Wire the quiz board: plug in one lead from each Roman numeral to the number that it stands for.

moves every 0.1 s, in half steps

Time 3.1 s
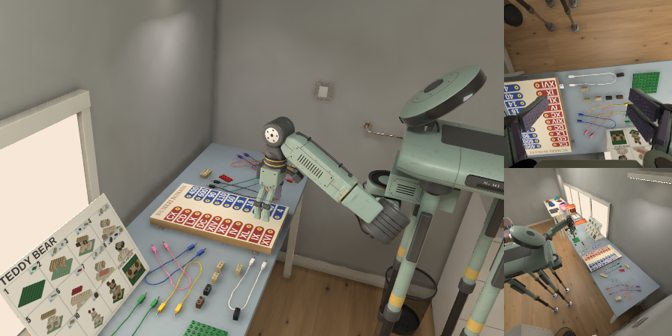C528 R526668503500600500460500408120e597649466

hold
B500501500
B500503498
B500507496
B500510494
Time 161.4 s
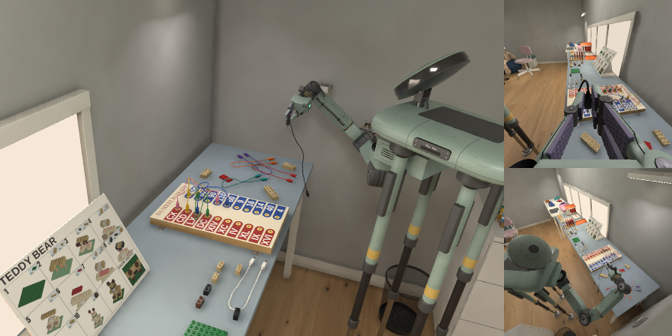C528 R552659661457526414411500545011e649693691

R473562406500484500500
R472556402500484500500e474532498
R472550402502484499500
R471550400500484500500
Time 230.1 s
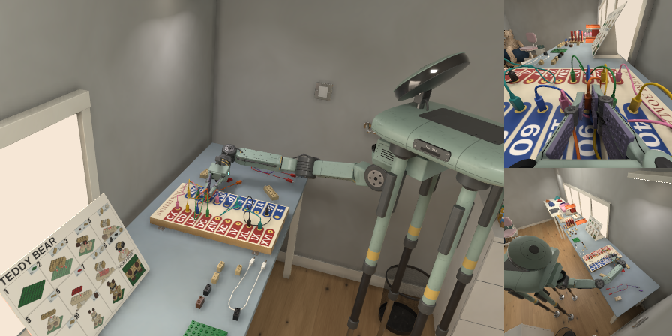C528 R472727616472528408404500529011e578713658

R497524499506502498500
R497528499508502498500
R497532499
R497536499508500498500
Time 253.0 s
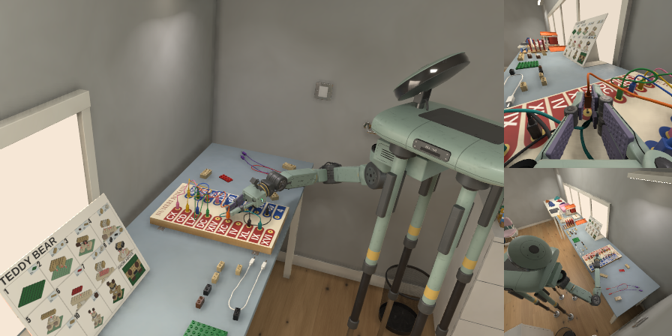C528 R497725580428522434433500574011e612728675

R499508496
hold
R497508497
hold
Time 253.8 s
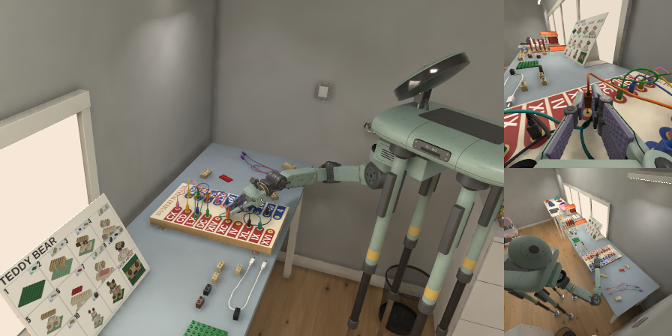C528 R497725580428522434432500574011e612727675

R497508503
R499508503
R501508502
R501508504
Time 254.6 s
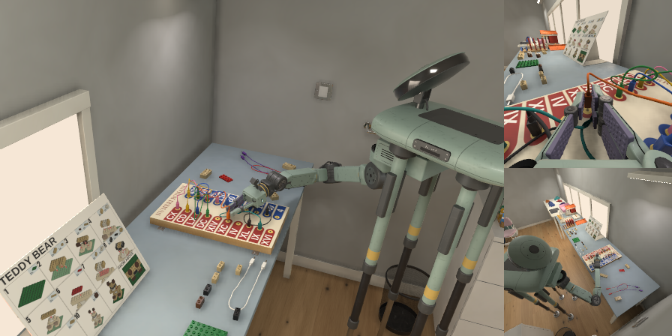C528 R497726581428523434433500574011e612727675

R499506498
R500508500
R500508500500500500500
R500510500
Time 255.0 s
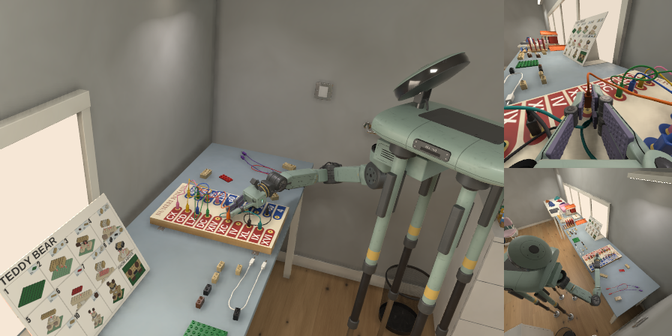C528 R497726581428522434433500574011e613728675

R497510499500500500500
R497510499
R497510499500500500500
R500512500
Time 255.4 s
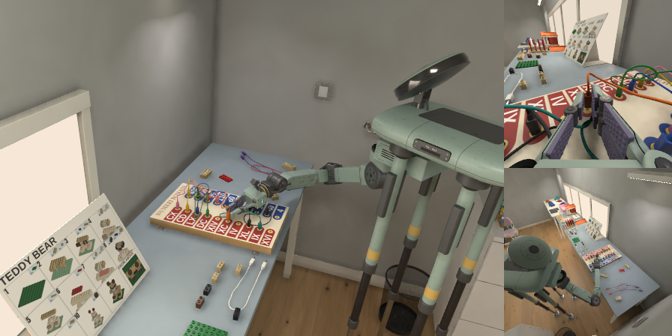C528 R497727581427521434433499574011e613729675

hold
R497512499
R497512499500500500500
hold
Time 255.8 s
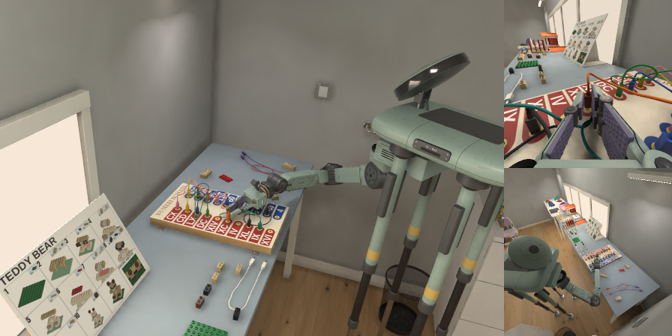C528 R498727581427520434433499574011e614729675

R498512501
hold
R498502501500500500500
hold
hold
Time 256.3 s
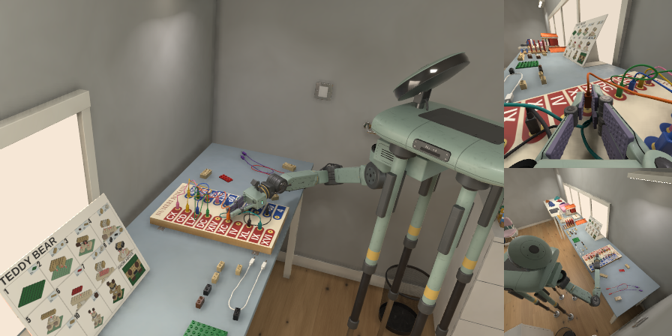C528 R498727581427520434433499574011e614729675

hold
hold
R498502501502500499500
R497504499505500494500
R495506497506500492500
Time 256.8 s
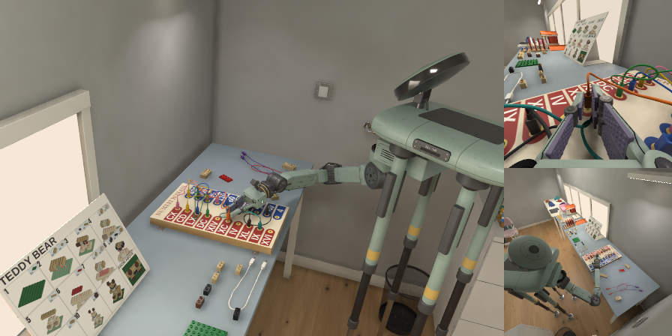C528 R497727581428522435433499574011e613728675

R497512499505500494500
R497516499503500497500
R497518499503500497500
R497522499505500494500
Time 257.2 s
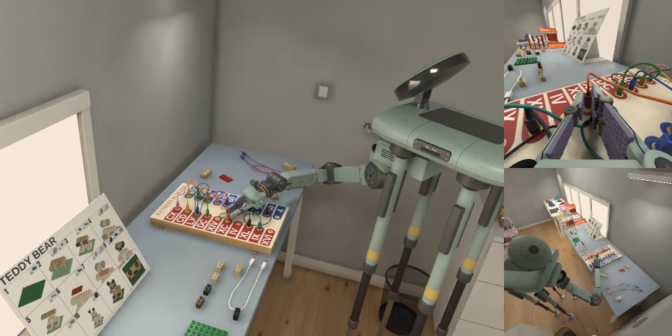C528 R497728581428524435433499574011e612728675

R497526499
R495530497505500494500
R495534497506500492500
R495540497
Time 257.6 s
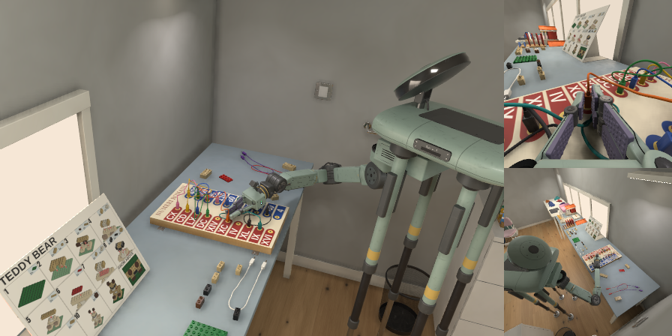C528 R497729580428525435433498574011e612728674

R496538499506500492500
R495542497
R495548497507500489500
R496504501499500498500
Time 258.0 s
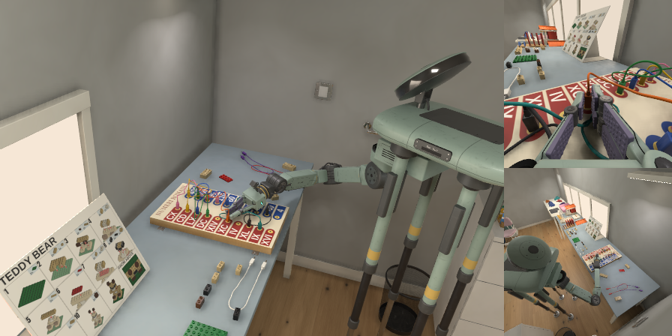C528 R497729580428525435433497574011e612729674

hold
hold
hold
hold
hold
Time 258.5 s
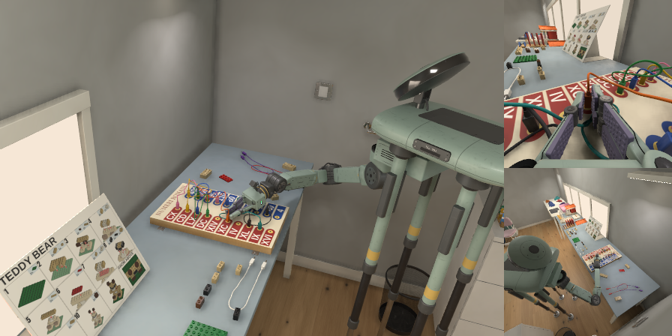C528 R497729580428525435433498574011e612729674

R498504501499500498500
hold
hold
R500500500500500500500
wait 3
R500500500500500500515
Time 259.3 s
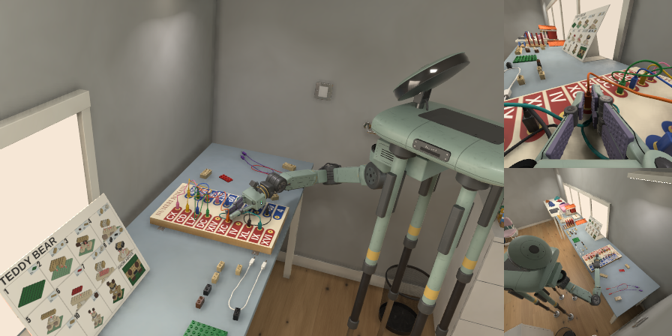C528 R497729580428525435433498574011e612729674

hold
hold
hold
hold
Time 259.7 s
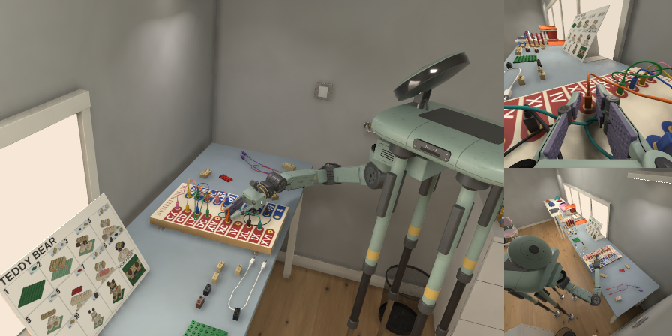C528 R497729580428525435433498574026e612729674

hold
hold
R507492508499500498500
R516480518499500496500
R531454532501506489500
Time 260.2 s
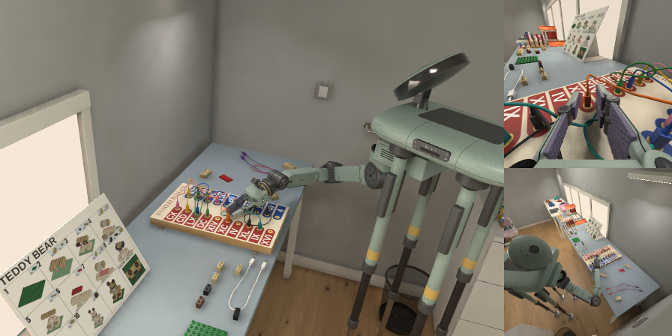C528 R499726583428527436433500575026e613727676

R543434545502512480500
R547420548502516474500
R538416547501518470500e502416535
R537422551502520466500e501402535
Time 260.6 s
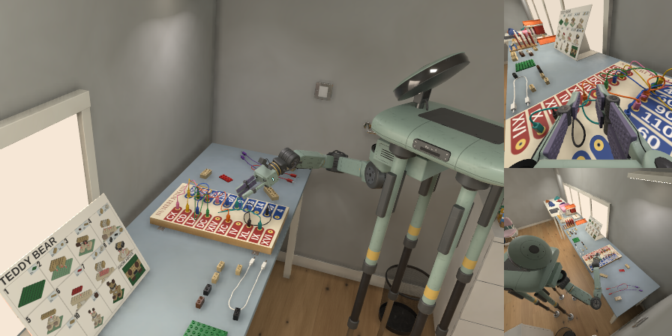C528 R508709593427542445444511582026e617716682

R539434557502520466500
R542452567503520468500
R545466576502520466500
R547482577502520466500
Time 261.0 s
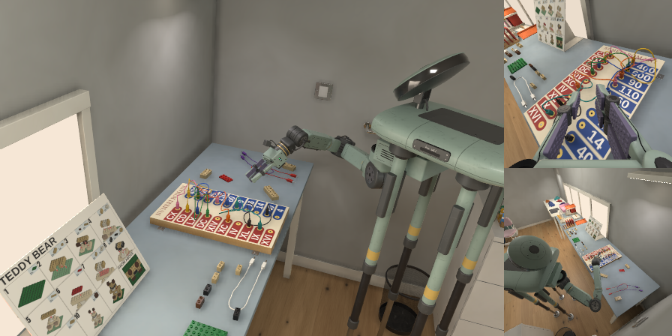C528 R518700608432559457461521590026e622699688

R547492577502520466500
R548496579504520465500
R546498580504520465500
R545498578502520466500
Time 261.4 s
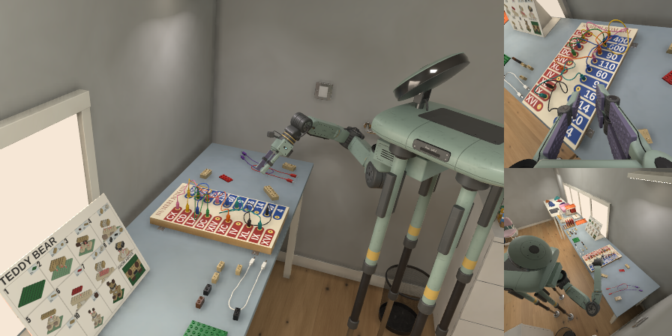C528 R528699624443575467480526594026e631688691

R546496580502520466500
R548496581504520465500
R546498580504520465500
R544498581502522466500
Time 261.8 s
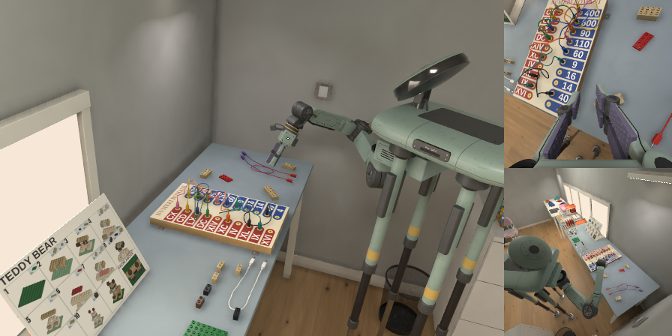C528 R538698641459588476501527596026e639679691

R546498582502522466500
R546498580502520466500e513466496
R544500581504520465500
R543508579504520465500
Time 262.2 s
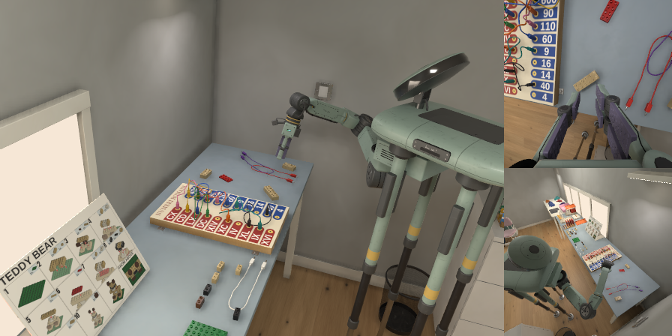C528 R548698658478596482522523595026e643672690

R546516580504520465500
R542536575503520468500e509474495
R539556572504520467500e508468493
R533574559504520465500e494478495
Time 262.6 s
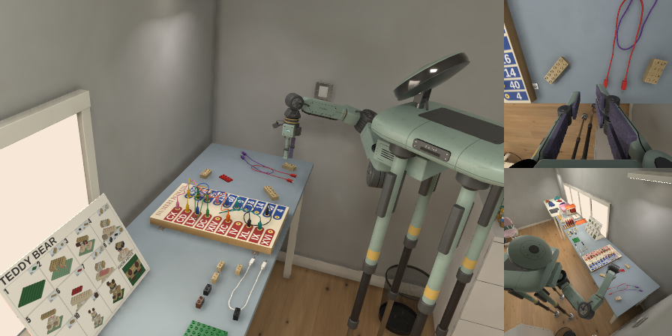C528 R557707674500599485540513591026e645666689

R525582547504520465500
R514580531503520470500
R508576520504518472500e459490496
R503556510504512480500e467482494
